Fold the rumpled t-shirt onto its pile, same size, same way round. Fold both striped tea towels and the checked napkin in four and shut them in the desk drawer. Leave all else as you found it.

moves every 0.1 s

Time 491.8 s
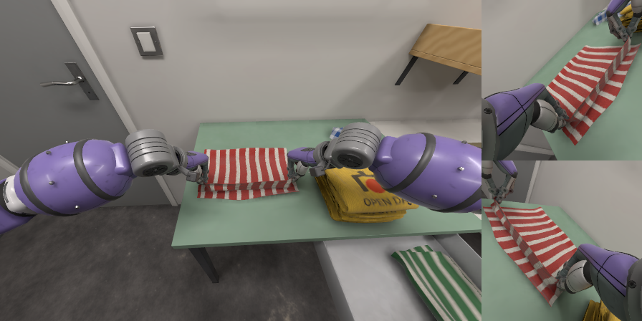C545 R540600327501600497458503591000t514546623i522550626m506551627r488547622e610551260 L469600323499600497468497405000t514451623i522447626m502452626r488453622e394556266 E500545

R502522491 L499523490
R501518493 L499517493
R501510496499500499500 L499509496499500500500
L499504499
L499502500
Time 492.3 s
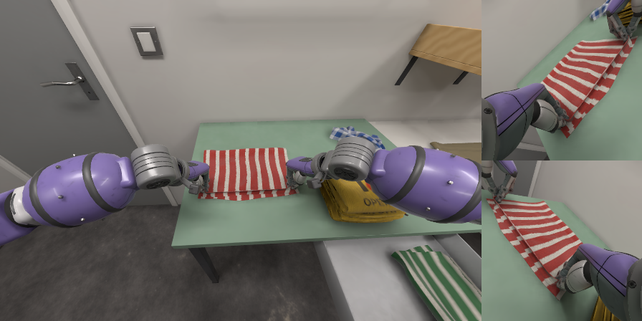C545 R541607324502600496458505591000t514546623i522550626m506551627r488547622e611553259 L469607320499600496468496405000t513451623i522447626m502452626r488453622e394559264 E500545

hold
hold
R501501499501500501500 L499501499501500500500
R501502499503500502500 L499501499503500499500
R502502498505500502500 L498501498506499499500
R502502498507501503500 L498501497507499498500
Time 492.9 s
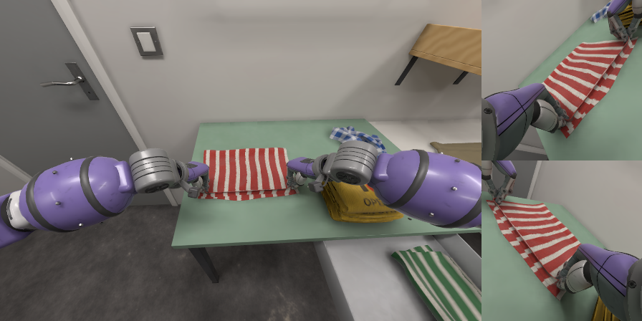C545 R541607324500600499458501591000t514546623i522550626m506551627r488547622e612553257 L469607320500600499468499405000t514451623i522447626m502452626r488453622e393560262 E500545

R502502498508502504500 L498501497508499498500
R502502498508501504500 L498502498508499498500
R502502498508501503500 L498502498508499497500
R501502497508501503500 L498501498508499497500
R501502497506501503500 L498501498507499498500e495500491
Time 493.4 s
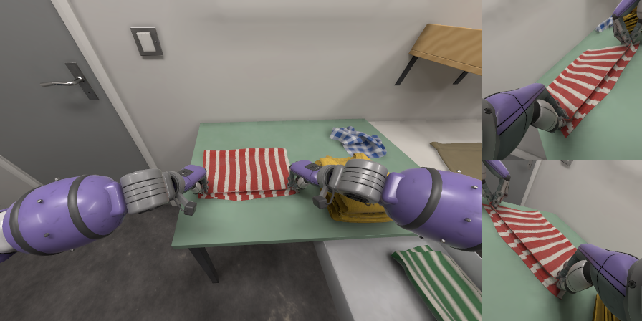C545 R541607323494599514460485591000t514546624i522550626m506551627r488547622e615554250 L468607319505599514470514406000t514451623i522448626m503452626r488453622e390562256 E500545

R501502498504501502500 L499501498505499499500
R501502500502500501500
L499501500501500500500
R501501500
hold
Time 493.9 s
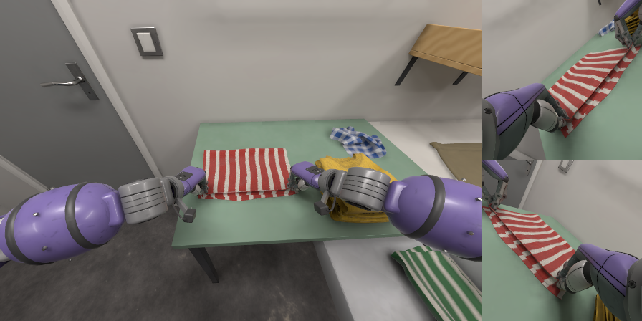C545 R541607323492598519461479590000t514546624i522550626m506551627r488547622e615554248 L468607319506598520471521407000t514451623i522448626m503452626r488453622e389562255 E500545

Rt506531483 Li497521491
R502502498t504520490i497489495m499493496r499505501 L498501498t504483491i497514494m502504497r499494500
R503502496t502497499i499504499m499507499r499510500 L498501496t502506499i499496499m501490499r500487500
R503501495t502482501i499514500m499517499r500520500 L497501495t502521501i500486499m500483500r499480500
R503500496t502478501i500517500m499517499r500515500 L497501495t502523502i500485499m499481500r500486500
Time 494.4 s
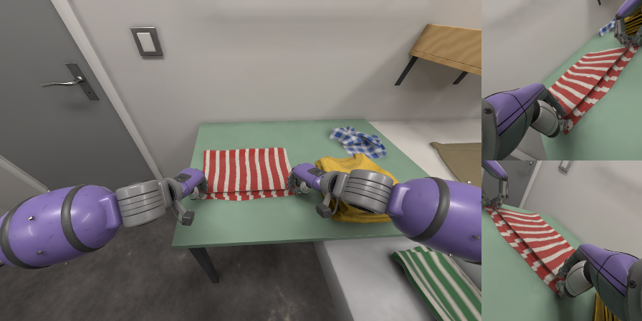C545 R542607321492598519461479590007t516538624i521559626m505561626r487561622e616554247 L467608317506598520471521406007t515462623i521439626m503441625r487438622e388562254 E500545

R502500496t500478501i499516498m499515499r501508499 L498500496t500525502i500487498m501483500r501491499
R502501495t500490500i500508499m499505499r500505500 L499499496t500510501i500494500m501492500r501495500
R502501495t500498500i500501500m500501500 L499500495t499503500i500499500m501498500
R502500495 L499500495
R501499495 L499500495t500498500i500502500
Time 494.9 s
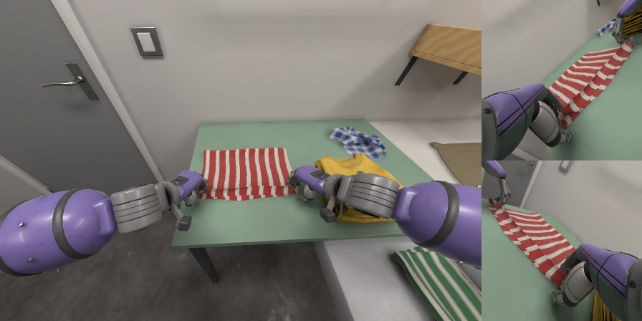C545 R543607319492598519461479590030t515524624i521569625m504569625r487569622e617553245 L467607315506598520471521407031t515476624i521430625m504431625r488431622e387562252 E500545

R501500496 L499500496
R501500498
L500500499
R500500500
hold
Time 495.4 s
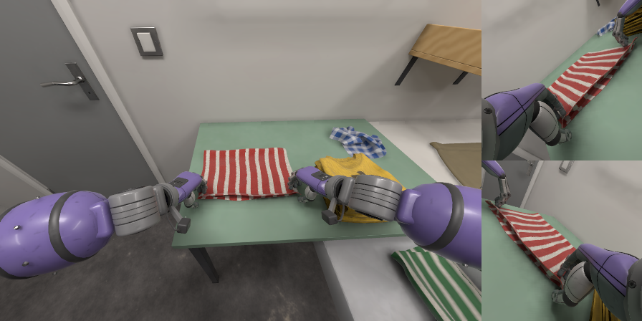C545 R543607318492598519461479590029t515524624i521569626m504569625r487569622e618552244 L467607314506598520471521407029t515475624i521431625m504431625r488431622e387561251 E500545

hold
hold
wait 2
R500496498t500496500i500505500m500504500r500505500 L499496498t500505500i500495500m500495500r500495500
R500490496t500490500i500510500m500510500r500511500 L499490496t500510500i500489500m500490500r500489500
R500483496499499499500t500485500i500515500m500515500r500512500 L499483496499501500500t500515500i500485500m500485500r500488500
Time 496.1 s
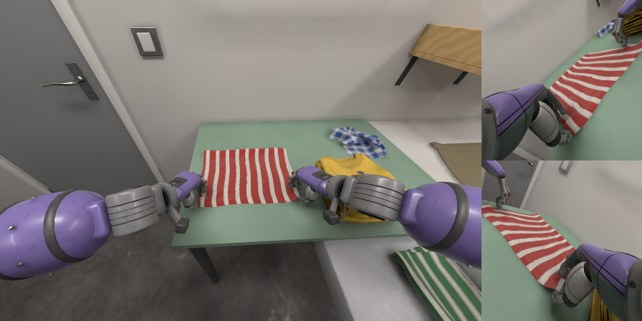C545 R543606317492598519461480590033t515523624i521571626m504571625r487571622e618551244 L466606313506598520471521406034t515477624i521429625m504428625r488428622e386560251 E500545

R499478498498498499500t500484500i500515500m500516500r500513500 L499478498498502501500t500516500i500485500m500485500r500487500
R499476501497497499500r500511500 L500476501497504501500i500490500r500489500
R498476503496496498500 L501476503496504501500
R498481504497496498500 L501481504496503501500
R498486504498497499500 L501486505497502501500
